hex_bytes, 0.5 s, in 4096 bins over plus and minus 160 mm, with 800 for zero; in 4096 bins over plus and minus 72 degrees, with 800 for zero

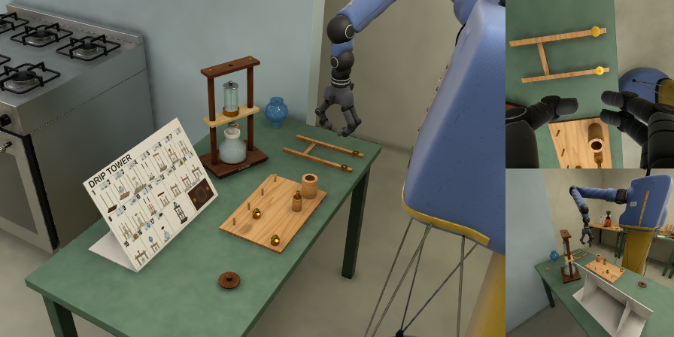R 288 965 1624, 1 100 0, 75 -1 -67, 32, tips 0 -28 159, 15 26 160, -15 26 160. Base. Camera 1136, 0 57 82, 100 0 0

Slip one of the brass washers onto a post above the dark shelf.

959920CE47FE7FA6FDCAA800800800800800800800800800800800800
